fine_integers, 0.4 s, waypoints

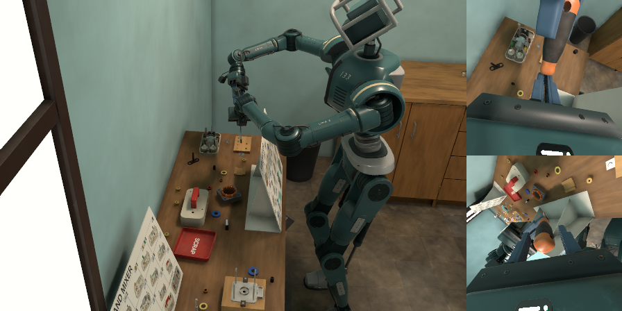R 467 -206 282, -1 75 -67, -47 -59 -65, 56. L 467 -140 230, 0 -63 -78, -100 0 0, 5. Base. Camera 654 1619 1275, -8 -82 -56, -100 8 2
46686,-20554,28171,-22473,5567,2620,5633,46691,-14008,22979,18311,-18245,6522,504,0,0,0

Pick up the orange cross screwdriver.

46685,-20555,28170,-22463,5575,2609,656,46682,-14005,23003,18305,-18239,6530,0,-4,1,3
